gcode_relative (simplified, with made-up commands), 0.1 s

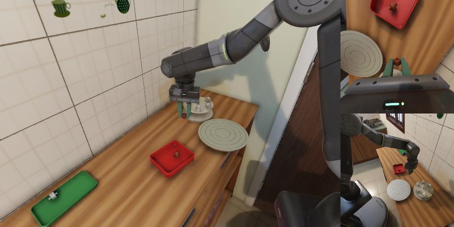R 518 -307 95, 0 -1 -100, 100 -2 0, 20. Base. Camera 426 297 520, 20 -80 -57, -97 -22 -3

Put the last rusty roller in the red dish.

G91 G1 X3.1 Y23.5 Z-3.2 A0.1 B-0.4 C-1.2 S0.0
